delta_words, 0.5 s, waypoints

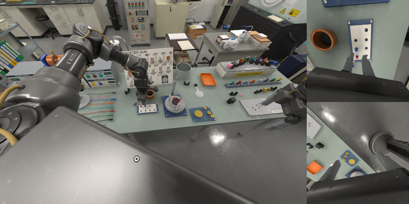R 460 366 191, 0 100 0, -41 0 -91, 110. L -66 615 423, 0 100 0, -19 0 -98, 25. Base. Camera 1548, 0 82 57, 100 0 0

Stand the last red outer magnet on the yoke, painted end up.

R down 1 near 1 L left 31 down 27 away 2 tipaway 0 B500500500
